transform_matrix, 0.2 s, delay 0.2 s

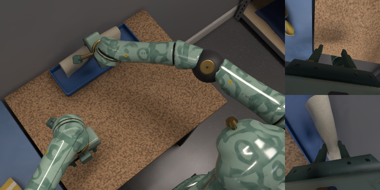R 752 33 65, 57 1 -82, 82 4 57, 36. L 442 257 133, -8 0 -100, 2 -100 0, 61. Base. Camera 232 274 1138, 24 -25 -94, -59 -81 6
right matrix: -0.038 0.818 0.574 0.752 0.999 0.036 0.014 0.033 -0.009 0.574 -0.819 0.065; gripper: 0.036
left matrix: 0.996 0.022 -0.081 0.442 0.022 -1.000 -0.004 0.257 -0.081 0.002 -0.997 0.133; gripper: 0.061
base: 0.000 0.000 0.000

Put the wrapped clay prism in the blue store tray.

right matrix: -0.029 0.834 0.551 0.748 1.000 0.029 0.008 0.034 -0.009 0.551 -0.834 0.054; gripper: 0.028
left matrix: 0.997 0.022 -0.080 0.442 0.022 -1.000 -0.003 0.257 -0.080 0.002 -0.997 0.133
